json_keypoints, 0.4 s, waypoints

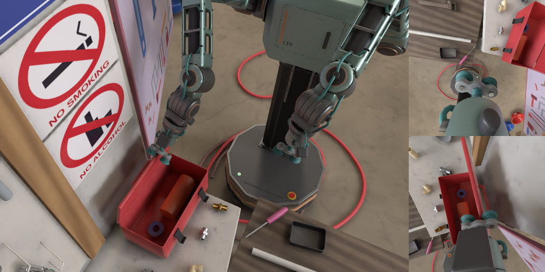R 709 -259 270, 57 -22 -80, -2 -97 25, 40. L 584 81 342, 12 -12 -99, -4 -99 12, 40. Camera 1156 113 1164, -52 -26 -81, -44 90 0
{"right": {"points": [640.9, -233.6, 365.8, 709.4, -230.4, 262.9, 708.1, -288.5, 277.7]}, "left": {"points": [569.6, 95.9, 460.4, 582.4, 51.6, 345.6, 585.0, 111.1, 338.6]}}

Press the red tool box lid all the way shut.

{"right": {"points": [643.7, -140.3, 309.4, 711.7, -166.4, 209.5, 710.1, -218.1, 239.9]}, "left": {"points": [569.7, 97.7, 460.1, 582.4, 53.2, 345.4, 584.9, 112.7, 338.3]}}
